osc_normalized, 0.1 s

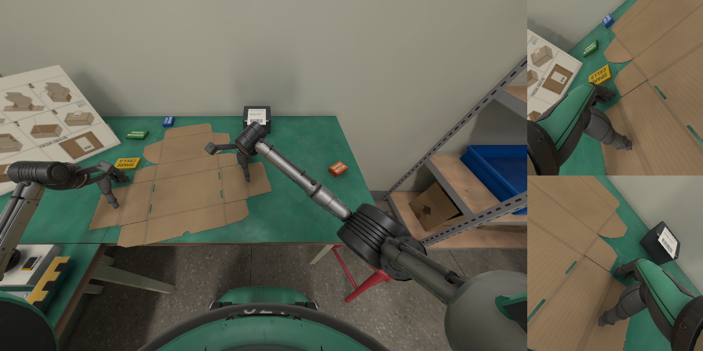R 540 68 821, -10 -2 -99, 96 24 -11, 94, tips 15 -8 124, 21 99 126, 4 102 125, -12 103 122, -28 101 104. L 441 473 819, -9 -2 -100, -96 -25 9, 95, tips 15 8 124, 21 -102 125, 4 -102 125, -12 -102 122, -27 -98 106. Base. Head 0 46. Camera 125 0 1308, 62 0 -79, 0 -100 0

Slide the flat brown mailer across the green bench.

[-0.015, -0.007, -0.001, 0.000, 0.000, 0.000, -0.95, 0.000, 0.000, 0.000, 0.000, 0.000, 0.000, 0.000, 0.000, 0.000, 0.000, 0.000, 0.000, 0.000, 0.000, 0.000, -0.010, -0.009, 0.000, 0.000, 0.000, 0.000, -0.97, 0.000, 0.000, 0.000, 0.000, 0.000, 0.000, 0.000, 0.000, 0.000, 0.000, 0.000, 0.000, 0.000, 0.000, 0.000, 0.000, 0.000, 0.000, 0.000, 0.000]
